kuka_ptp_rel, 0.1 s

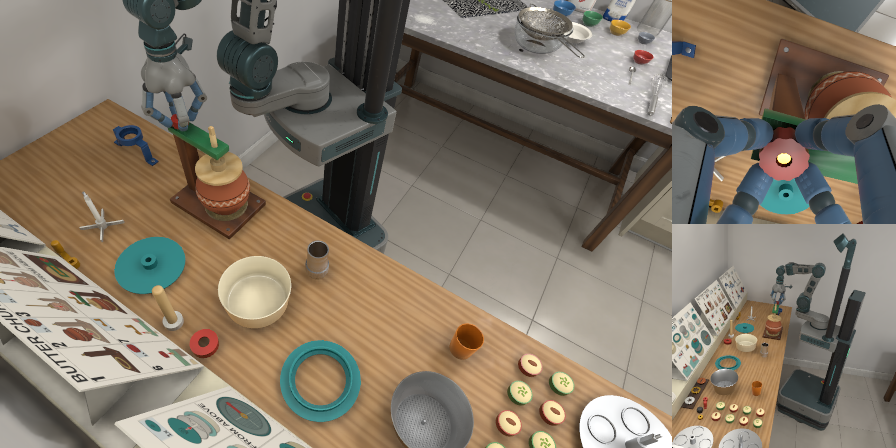R joints 4 -16 -23 131 0 72 -71, 439 31 255, 0 0 -100, 14 99 0, 32, tips 0 -25 157, 25 0 156, 0 26 157, -26 0 156. Torso joints 583. Base. Camera 676 874 921, -42 -46 -79, -80 60 7

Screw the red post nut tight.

PTP_REL {A1 -1.75, A2 3.64, A3 0.13, A4 -0.10, A5 -0.81, A6 0.32, A7 11.27}
GRIP(16.9)
